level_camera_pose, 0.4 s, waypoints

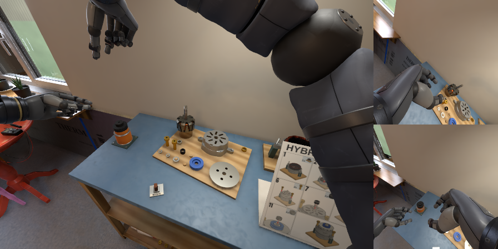R -198 72 383, -48 88 7, 13 -1 99, 18, tips 15 24 124, 15 70 126, 6 43 74, -10 41 66, -21 39 59. L -318 234 412, 85 38 36, 45 -17 -88, 18, tips 15 -23 124, 16 -70 125, 6 -43 74, -10 -40 66, -22 -39 60. Base. Camera 582, 0 60 80, 100 0 0
R451518346452588507513499599018t500500500i500500500m500500500r500500500l500500500 L421559353585538536545483412018t500500500i500500500m500500500r500500500l500500500 B500500500

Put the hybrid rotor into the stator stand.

R463545375457590505509499600019l501499500 L443575379583542536544489411018m500500499
